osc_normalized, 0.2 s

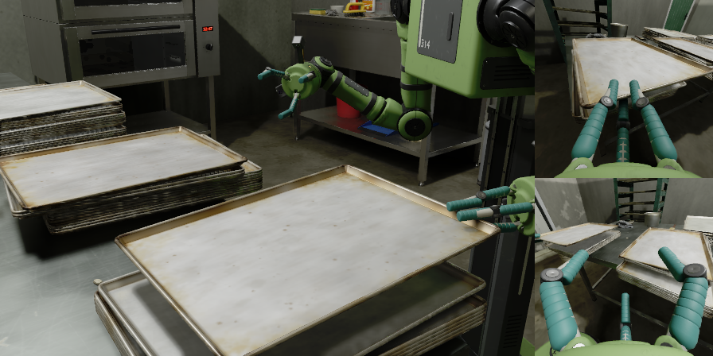R 411 -149 177, 63 77 -3, 68 -54 50, 102. L 292 407 113, 100 -6 -7, -1 -84 54, 20. Camera 696 1010 429, -20 -91 -36, -98 22 0

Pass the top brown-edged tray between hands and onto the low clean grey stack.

[0.000, 0.000, 0.000, 0.000, 0.000, 0.000, -1.00, -0.003, 0.008, -0.126, 0.000, 0.000, 0.000, 1.00]
